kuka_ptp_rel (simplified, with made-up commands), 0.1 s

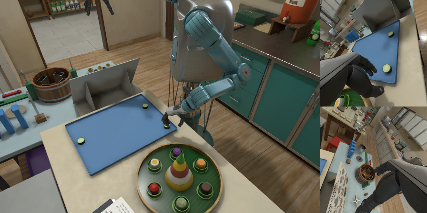R joints 106 2 -66 80 60 -106 69, 504 35 479, 0 0 -100, 100 0 0, 96, tips 15 -12 123, 21 106 124, 4 106 125. L joints -42 1 52 130 65 -73 -52, 154 410 69, -1 0 -100, -97 22 0, 41, tips 15 -19 124, 21 -75 125, 4 -75 125. Torso joints 376. Base. Camera 240 1146 813, -2 -76 -65, -100 3 0

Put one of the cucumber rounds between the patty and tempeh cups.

L: PTP_REL {A1 -0.89, A2 2.68, A3 -4.09, A4 -0.21, A5 -0.77, A6 2.90, A7 0.69}
L: GRIP(40.9)
